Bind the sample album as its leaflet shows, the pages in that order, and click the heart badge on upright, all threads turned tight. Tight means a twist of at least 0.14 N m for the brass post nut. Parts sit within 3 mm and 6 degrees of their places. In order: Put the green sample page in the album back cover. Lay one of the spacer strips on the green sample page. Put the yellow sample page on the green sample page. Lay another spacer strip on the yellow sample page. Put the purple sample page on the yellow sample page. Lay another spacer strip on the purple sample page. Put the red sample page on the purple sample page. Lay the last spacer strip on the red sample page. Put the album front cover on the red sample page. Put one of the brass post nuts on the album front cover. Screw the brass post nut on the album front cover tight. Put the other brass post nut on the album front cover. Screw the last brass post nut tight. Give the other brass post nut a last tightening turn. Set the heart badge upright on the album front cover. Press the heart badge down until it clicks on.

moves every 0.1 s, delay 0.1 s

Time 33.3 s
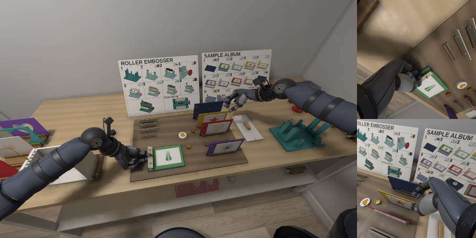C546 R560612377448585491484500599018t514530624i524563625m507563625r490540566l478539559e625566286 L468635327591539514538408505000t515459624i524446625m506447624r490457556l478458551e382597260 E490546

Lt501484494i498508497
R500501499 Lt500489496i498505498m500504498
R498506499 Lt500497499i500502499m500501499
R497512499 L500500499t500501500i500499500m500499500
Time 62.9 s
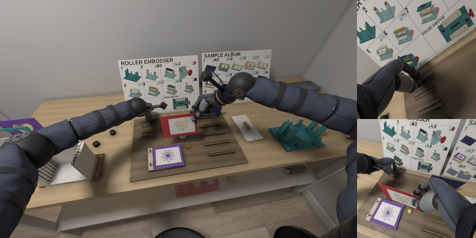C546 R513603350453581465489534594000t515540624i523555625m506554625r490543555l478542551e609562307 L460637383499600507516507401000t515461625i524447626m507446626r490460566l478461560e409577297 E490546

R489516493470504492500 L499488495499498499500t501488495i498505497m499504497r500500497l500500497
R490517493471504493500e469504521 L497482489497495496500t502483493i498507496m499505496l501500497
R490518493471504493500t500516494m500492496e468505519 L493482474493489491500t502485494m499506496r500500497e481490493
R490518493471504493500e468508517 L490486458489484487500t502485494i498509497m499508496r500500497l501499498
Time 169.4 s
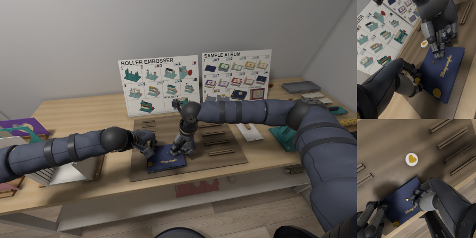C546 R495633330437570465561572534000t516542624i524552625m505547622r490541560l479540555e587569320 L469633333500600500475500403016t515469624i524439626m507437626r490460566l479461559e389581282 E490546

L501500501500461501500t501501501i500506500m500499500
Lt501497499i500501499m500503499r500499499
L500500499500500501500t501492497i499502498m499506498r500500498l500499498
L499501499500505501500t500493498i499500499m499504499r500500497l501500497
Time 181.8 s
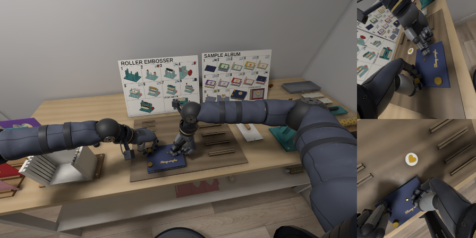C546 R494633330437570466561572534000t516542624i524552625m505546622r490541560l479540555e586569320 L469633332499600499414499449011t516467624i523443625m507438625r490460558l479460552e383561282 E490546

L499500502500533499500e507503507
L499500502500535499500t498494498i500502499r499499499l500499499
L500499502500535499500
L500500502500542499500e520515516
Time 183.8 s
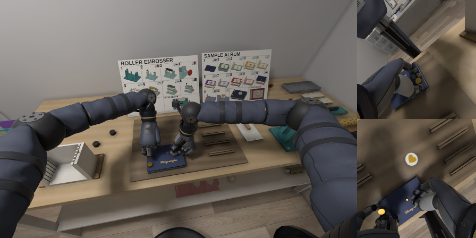C546 R494633330437570465561572534000t516542624i524552625m505546622r490541560l479540555e587569320 L469633333500600500470500595021t515472624i524437625m507434625r490457556l478459551e415568302 E490546

L500500499500443499500r500502507l501502506e453501478
L500500499500443499500i499498500r500500504l500501503
L500499500500444499500t500501500r500500504
L500500500500445499500r500500502l500500502e460493471
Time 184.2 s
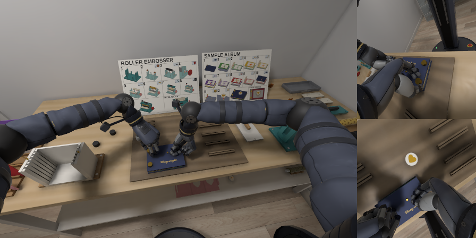C546 R495633330437570465561572534000t516542624i524552625m505546622r490541560l479540555e587569320 L469633333499600499409500542023t515472624i524434625m507434625r490459563l478460556e396568292 E490546

L501500500501447500500r500500502
L501499500501453500500r500500502e477476483
L501499499501462499500l501500502
L501499500500468499500r500501501
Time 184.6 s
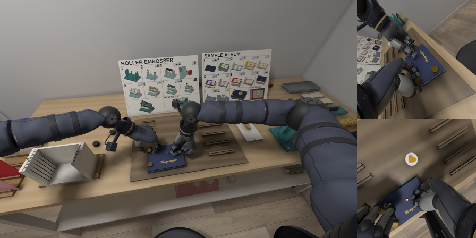C546 R494632330437570465561572534000t516542624i524552625m505546622r490541560l479540555e587569321 L469632333499600500403499475023t515472624i523434625m507434625r490459565l478460558e385559285 E490546

L501500500500470499500
Re500501499 L501500499500470500500e495501495
L501500499500469500500e493523491
L501501501500468500500e494537490
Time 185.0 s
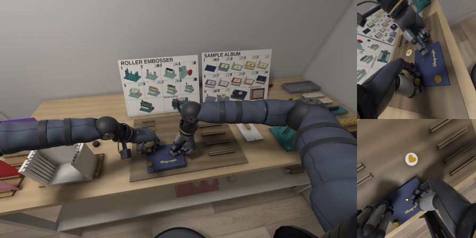C546 R494633330437570465561572534000t516542624i524552625m505547622r490541560l479540555e586570320 L469633332499600499423499436023t515472624i523434625m507434625r490460566l479460559e383560282 E490546

L501501501500465500500t500496500i500505500m500505500e500544492
L500500502500456500500e511547498
L500500502501447500500i500505500m500505500
L500500502501443501500t500497501i500505500m499499500
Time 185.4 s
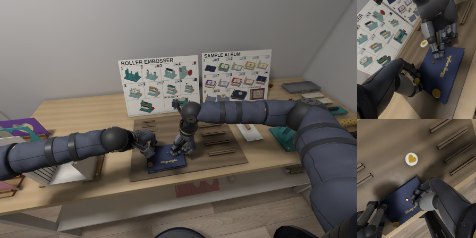C546 R495633330437570465561572534000t516542624i524552625m505547622r490541560l479540555e587570320 L469633333501600499476499403016t515469624i523439625m507437626r490460566l479460559e387578281 E490546

L501499501500451501500t500497500i500505500e535520523
L501500500500473501500t500501500
L500500500500494501500t500497499i500502499m500505499
L499501500500503501500t501492497i499503498m500507498r500500497l500500498
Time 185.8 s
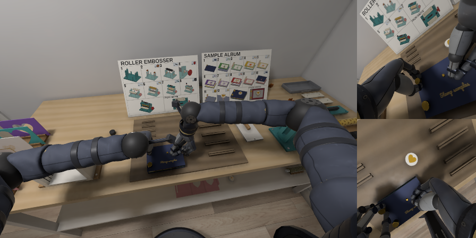C546 R494633330437569465561572534000t516542624i524552625m505546622r490541560l479540555e586570320 L469633333501600500520500402015t515469624i524442626m506437626r490460566l479460559e395583287 E490546

L500501500500505501500t501493498
L500500500t500495499i499502499m500503499r500500497l500500497
Lr500500497
Lr500500497l501499498
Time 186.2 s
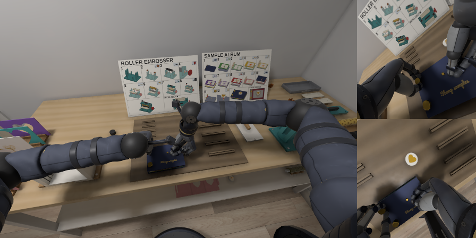C546 R494633330437570465561572534000t516542624i524552625m505546622r490541560l479540555e586570320 L469633333500600500515500401013t515468624i523441625m506438626r490460562l479460556e395583286 E490546

Ll500499498
L500500500499507500500
L500501499499529500500r500499498l500500498
L499501499500548499500e468478479
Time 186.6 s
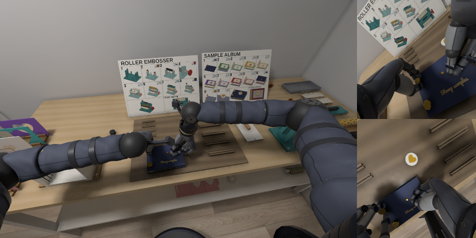C546 R494633330437569465561572534000t516542624i524552625m505546622r490541560l479540555e586570320 L469633333499600499498499400013t515468624i523441625m506438625r490460560l478459554e391581284 E490546

L498500499500551499500t499495498m500504498
L499500499500548499500t499494498i500503499r500499499l500499499e480471489
L499500499500543499500t499493498i500504499m500505498r500499499l500499499
L499500500500537499500r500499498l500499499e495467503
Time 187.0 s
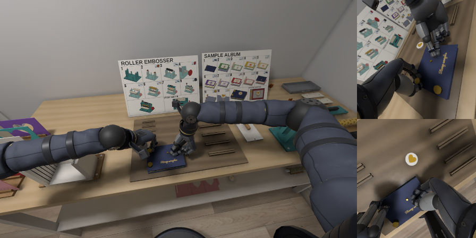C546 R494633330437570465561572534000t516542624i524552625m505546622r490541560l479540555e587570320 L469633332499600499433499425012t515467624i524441625m506438625r490458558l478459553e382570279 E490546

L499500500500533499500l500500499e503469509
L499500501500531499500r499499498
L499500501500532499500
L499500501500534499500
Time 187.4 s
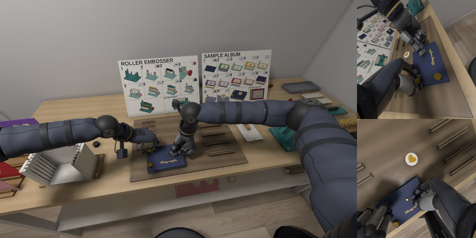C546 R494633330437570465561572534000t516542624i524552625m505546622r490541560l479540555e586570320 L469633332500600500407500465012t515467624i524442625m506438625r490458556l478459552e384562282 E490546

L500500501500535499500
L500500501500538500500
L500500501500547500500e526510522
L500500501500556500500
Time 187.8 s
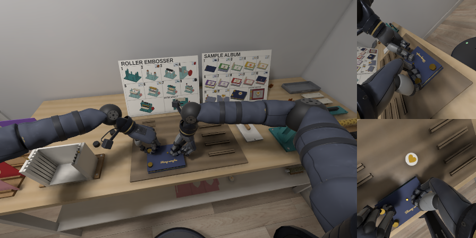C546 R495633330437570466561572534000t516543624i524552625m505547622r490541560l479540555e587570320 L469633333500600500402500522012t516467624i524442625m506438625r490457556l478459552e391568288 E490546

L500500501500560500500
L501500501500561500500e550500531
L501500501500562501500
L501500501500562501500e551495523
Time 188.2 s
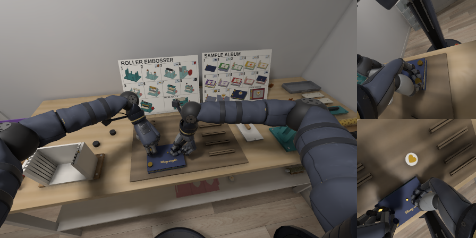C546 R495633330437570465561572534000t516543624i524552625m505547622r490541560l479540555e587569320 L468633333501600500455500589012t516468624i524442625m506439625r490457556l478459552e410568300 E490546

L501500501500561501500
L501500501500555501500t498495498i499502499m500502499e535490512
L501499500500536501500t499499500i500501500m500501500
L501499500500518502500t500501500i500499500m500499500
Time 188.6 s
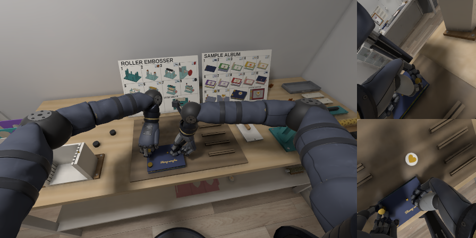C546 R494633330437570465561572534000t516542624i524552625m505546622r490541560l479540555e586570320 L468633333502600499527500596013t516468624i524441625m506439625r490457556l478459552e424565306 E490546

L501500500500509501500t500502500i500498500m500497500
L501500500500499501500t500503500i500497500m500496500
L500500500500475501500t500503500i500497500
L499501500500454501500t500502500e476508492
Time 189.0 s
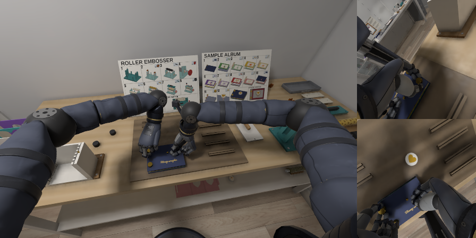C546 R494633330437569465561572534000t516542624i524552625m505546622r490541560l479540555e586570320 L469633333501600499520500598020t516471624i524438625m506435625r490457556l478459552e423566305 E490546

L498501500500445500500i500498500r500500501
L498500499500444500500t499500500i500497500r500502503l501501504e457505483
L499500499500443500500r500502506l500501503
L500500500500443500500t499500500m500499500r500501504l501503504e453501475
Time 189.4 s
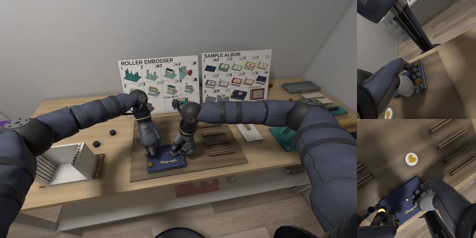C546 R494633330437570465561572534000t516542624i524552625m505546622r490541560l479540555e587570320 L469633333500600500442500581023t516472624i524435625m506435625r490459559l478460554e407569299 E490546

L500500499500443500500l501502503
L499500499500444500500r500500502l501501503e457494471
L500500499500446499500
L500500500500449499500r500500502e471481478
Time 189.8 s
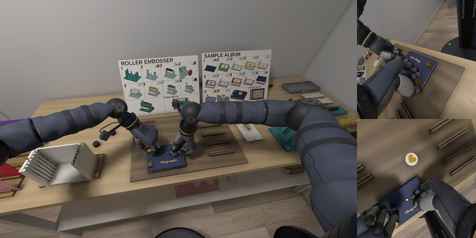C546 R495633330437570465561572534000t516542624i524552625m505546622r490541560l479540555e587569320 L469633333499600499401499513023t515472624i524434625m506434625r490459563l479462558e390567288 E490546

L501500500500457499500r500500502l500500501
L501499500501465500500r500500502l500500501
L501500499501469500500r500500502
L501500499500470499500l500499501e494495494
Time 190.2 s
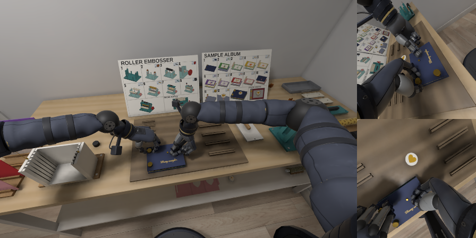C546 R494633330437570465561572534000t516542624i524552625m505546622r490541560l479540555e587569320 L469633333499600500409499458023t515472624i524434625m506434625r490459565l478462559e384558283 E490546

L501500499499469499500e494515492
L501500500499467500500e495533490
L500500501500466501500t500497500i499504500m500503500l501500500e500542491
L500500501501458501500t500495500i499505500m500505500e508548495
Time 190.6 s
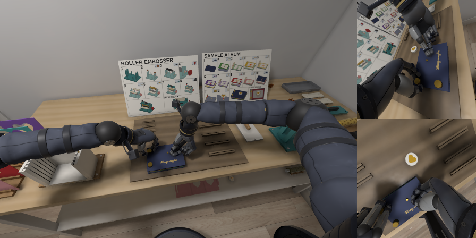C546 R495633330437570465561572534000t516543624i524552625m505547622r490541560l479540555e587570320 L469633332500600499438499422022t515472624i524435625m506434625r490459566l478461560e383569280 E490546

L501500502501449501500i500505500m500505500
L501500502500444500500t500496500i500505500m500500499
L501500502500446500500t500496500i500505500m500499499
L500500501500466501500t500499500i500501500m500502500
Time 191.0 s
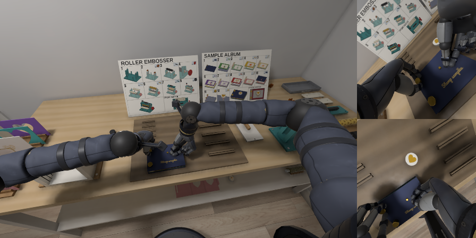C546 R494633330437570465561572534000t516543624i524552625m505546622r490541560l479540555e587570320 L469633333502600499510499400014t515468625i524441626m506436625r490459566l479461559e393584284 E490546

L500500500500489502500t500495498i499502499m500505499r500500499l500500499
L499501500500502501500t501493498i499502499m500506499r500500497l500500497
L499501500500507501500t501494498m500503499
L500501499499525501500r500500497l501500497e481486491
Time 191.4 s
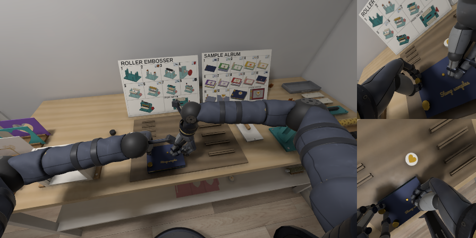C546 R494633330437570465561572534000t516543624i524552625m505546622r490541560l479540555e587570320 L469633333501600500515500401013t516467624i524441626m506438625r490459563l479461557e395585285 E490546

L500501499499546500500t500494498m500503499r500500497l501499498
L499500499500556499500t499493498l501499498
L499501499500557499500i500503498m500505498r500500497l500500498e476459490
L499500500500549499500l500500498e488447503
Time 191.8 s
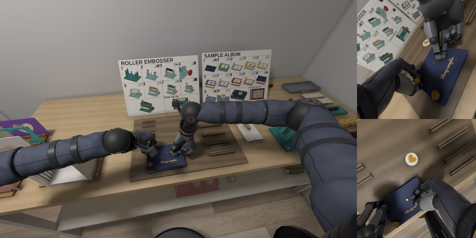C546 R495633330437570466561572534000t516543624i524552625m505547622r490541560l479540555e587570320 L470633332499600499445499417011t516466624i523442625m506437625r490460560l479460554e384573280 E490546

L499499500500538499500i500503499r500499497l500500498e498449509
L499499501500531499500i499502500l500499498e505459511
L499500502500529499500t499494498r500499498
L499500502500530499500t498496499i499500500m500504499r500499499l500499499
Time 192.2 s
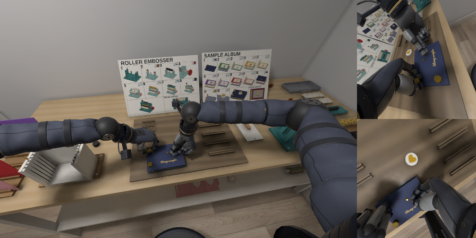C546 R494633330437570465561572534000t516543624i524552625m505546622r490541560l479540555e586569320 L469633332499600499411499454012t516466624i523442625m506438625r490459557l478459552e384557283 E490546

L499500501500532499500t498495499i500501500l500499500
L500499501500533499500t498494498i500502499e508516507
L500500501500535499500t498493498i500503499m500504498r500499500
L500500502500545500500r500499499e523517518
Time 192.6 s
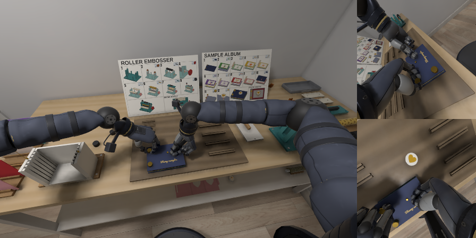C546 R495632330437570465561572534000t516543624i524552625m505546622r490541560l479540555e587569320 L469632332500600500400500500012t516467624i524442625m506438626r490458557l478458552e388562286 E490546

L500500502500555500500l500500499
L501500502499560500500m500505498e545508531
L501500501499561500500
L502499501500561500500e551498528
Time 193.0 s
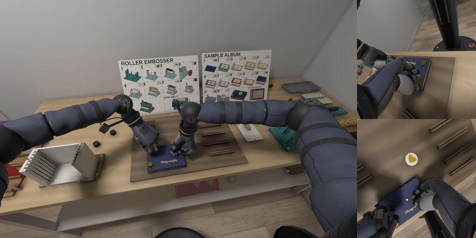C546 R495633330437570465561572534000t516543624i524552625m505547622r490541560l479540555e587570320 L468633333501600500434500575012t516467624i524442625m506438625r490457556l478458551e404567297 E490546

L502500501500561500500
L502500501500561501500e548494519
L502499500500557501500t497494498i500502499m500502499
L501499500499540501500t499498500i500501500m500501500
